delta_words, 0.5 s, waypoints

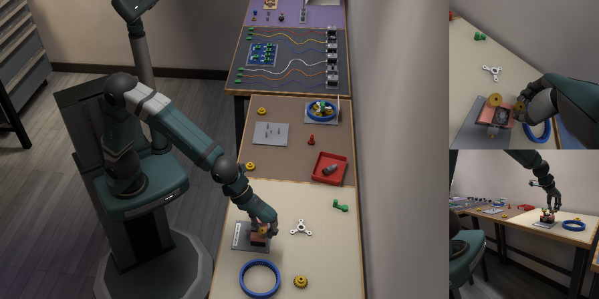R 56 1037 758, -3 100 -1, 86 2 -51, 18, tips 16 29 125, 24 62 125, 7 62 126. Base. Camera 1117, -4 68 73, 100 5 0

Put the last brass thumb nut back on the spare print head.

R down 5 tipaway 0 close 15t500509498i499496499m500494498 B500500500
